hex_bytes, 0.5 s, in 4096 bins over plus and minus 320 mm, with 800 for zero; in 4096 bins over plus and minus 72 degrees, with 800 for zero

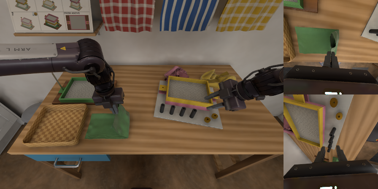R 297 427 346, -42 85 31, 0 34 -94, 36. L -119 457 324, 10 99 0, 99 -10 1, 2. Base. Head 0 47. Camera 596, 0 73 68, 100 0 0

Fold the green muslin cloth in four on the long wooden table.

800800800800800800ACE7FE6E9832773807802FFF800800800800800
